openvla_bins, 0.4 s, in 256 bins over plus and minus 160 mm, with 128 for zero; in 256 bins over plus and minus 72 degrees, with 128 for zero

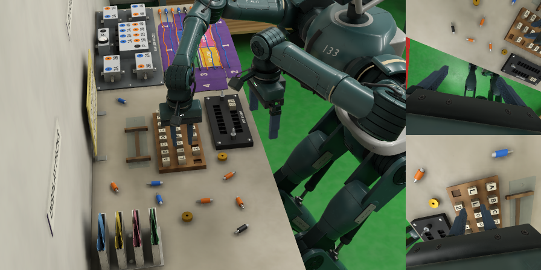R -58 15 1615, 3 78 63, -99 11 -9, 32. L 146 -38 1398, 2 78 62, -31 -59 75, 110. Base. Camera 1083, -2 -78 -62

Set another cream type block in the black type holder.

126 146 138 128 128 128 74 128 128 128 128 128 128 255 128 128 128
